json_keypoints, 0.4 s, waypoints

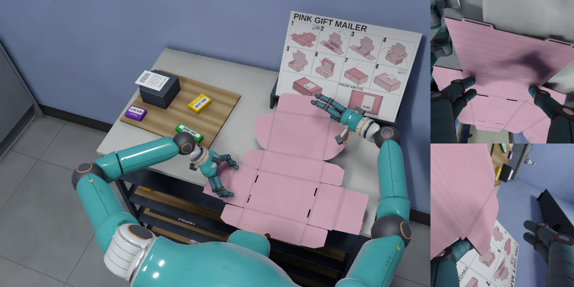R 706 -54 1051, 41 90 -14, -37 31 88, 73, tips 0 -46 146, 12 44 147, -12 44 147. L 448 169 876, 13 -58 -81, 99 11 7, 89, tips 0 54 145, 12 -53 146, -12 -52 147. Base. Camera -259 -159 2129, 53 28 -80, 37 -93 -8
{"right": {"points": [656.9, -161.9, 1067.8, 723.7, -68.0, 1010.5, 689.0, -39.7, 1091.8], "thumb": [0.0, -45.9, 145.6], "index": [11.5, 44.1, 146.8], "middle": [-11.5, 44.1, 146.8]}, "left": {"points": [432.8, 238.5, 973.3, 502.0, 175.7, 880.3, 393.8, 163.2, 872.3], "thumb": [0.0, 54.0, 145.3], "index": [11.5, -52.7, 146.3], "middle": [-11.5, -52.0, 146.7]}, "base": [0.0, 0.0, 0.000]}

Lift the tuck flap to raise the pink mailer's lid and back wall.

{"right": {"points": [632.1, -172.2, 1103.8, 679.3, -70.0, 1041.6, 642.9, -45.5, 1122.9], "thumb": [0.0, -45.2, 145.6], "index": [11.5, 44.4, 146.8], "middle": [-11.5, 44.4, 146.8]}, "left": {"points": [448.6, 238.3, 961.5, 503.9, 175.5, 860.0, 397.3, 162.5, 867.0], "thumb": [0.0, 54.1, 145.4], "index": [11.5, -49.8, 147.9], "middle": [-11.5, -52.7, 146.7]}, "base": [-0.1, 0.1, 0.000]}
